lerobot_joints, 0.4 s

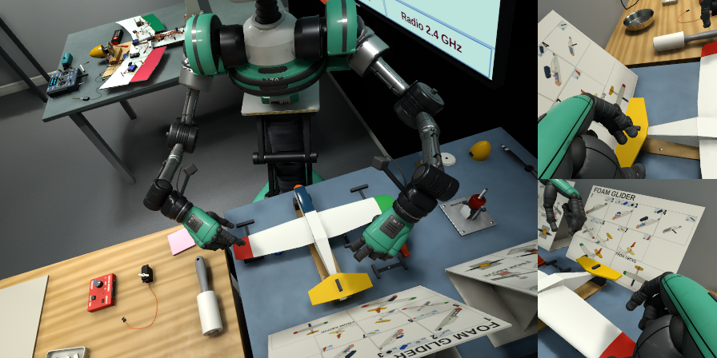R joints 39 21 -15 85 74 -75 -12, 557 -90 149, -16 54 -83, 78 58 23, 39, tips 15 10 124, 15 84 125, 6 44 74, -10 41 65, -21 39 59. L joints 61 42 -38 72 84 -78 -18, 589 233 172, -16 -21 -96, -78 62 0, 30, tips 15 -24 125, 24 -69 126, 6 -69 125, -10 -40 66, -21 -39 60. Torso joints 312. Base. Camera 904 128 861, -59 -16 -79, -8 99 -14
{"right_j1.pos": 38.8, "right_j2.pos": 21.3, "right_j3.pos": -14.8, "right_j4.pos": 84.6, "right_j5.pos": 73.7, "right_j6.pos": -75.4, "right_j7.pos": -12.4, "right_grip.pos": 41, "right_thumb_x.pos": 14.7, "right_thumb_y.pos": 9.5, "right_thumb_z.pos": 124.3, "right_index_x.pos": 14.9, "right_index_y.pos": 83.9, "right_index_z.pos": 125.3, "right_middle_x.pos": 6.1, "right_middle_y.pos": 43.7, "right_middle_z.pos": 73.9, "right_ring_x.pos": -9.7, "right_ring_y.pos": 40.6, "right_ring_z.pos": 65.5, "right_little_x.pos": -21.2, "right_little_y.pos": 39.2, "right_little_z.pos": 59.3, "left_j1.pos": 61.3, "left_j2.pos": 42.1, "left_j3.pos": -38.3, "left_j4.pos": 72.4, "left_j5.pos": 84.2, "left_j6.pos": -77.9, "left_j7.pos": -17.7, "left_grip.pos": 31, "left_thumb_x.pos": 15.0, "left_thumb_y.pos": -24.3, "left_thumb_z.pos": 124.6, "left_index_x.pos": 24.0, "left_index_y.pos": -69.4, "left_index_z.pos": 125.6, "left_middle_x.pos": 6.4, "left_middle_y.pos": -69.4, "left_middle_z.pos": 125.2, "left_ring_x.pos": -9.8, "left_ring_y.pos": -40.4, "left_ring_z.pos": 66.1, "left_little_x.pos": -21.2, "left_little_y.pos": -39.1, "left_little_z.pos": 59.8, "t1.pos": 312.3, "forward.pos": 0.0, "left.pos": 0.0, "turn_left.pos": 0.0}

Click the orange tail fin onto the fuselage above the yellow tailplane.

{"right_j1.pos": 38.9, "right_j2.pos": 21.3, "right_j3.pos": -14.8, "right_j4.pos": 84.5, "right_j5.pos": 73.7, "right_j6.pos": -75.4, "right_j7.pos": -12.4, "right_grip.pos": 41, "right_thumb_x.pos": 14.9, "right_thumb_y.pos": 10.0, "right_thumb_z.pos": 124.2, "right_index_x.pos": 15.0, "right_index_y.pos": 83.9, "right_index_z.pos": 125.1, "right_middle_x.pos": 6.1, "right_middle_y.pos": 43.2, "right_middle_z.pos": 73.3, "right_ring_x.pos": -9.7, "right_ring_y.pos": 40.7, "right_ring_z.pos": 65.0, "right_little_x.pos": -20.9, "right_little_y.pos": 39.2, "right_little_z.pos": 59.3, "left_j1.pos": 59.2, "left_j2.pos": 43.9, "left_j3.pos": -35.5, "left_j4.pos": 62.0, "left_j5.pos": 91.5, "left_j6.pos": -84.4, "left_j7.pos": -36.4, "left_grip.pos": 31, "left_thumb_x.pos": 15.1, "left_thumb_y.pos": -24.1, "left_thumb_z.pos": 124.6, "left_index_x.pos": 23.4, "left_index_y.pos": -68.7, "left_index_z.pos": 125.7, "left_middle_x.pos": 6.3, "left_middle_y.pos": -69.9, "left_middle_z.pos": 125.2, "left_ring_x.pos": -9.7, "left_ring_y.pos": -40.0, "left_ring_z.pos": 65.5, "left_little_x.pos": -20.9, "left_little_y.pos": -39.0, "left_little_z.pos": 60.1, "t1.pos": 312.3, "forward.pos": 0.1, "left.pos": 0.2, "turn_left.pos": 0.0}
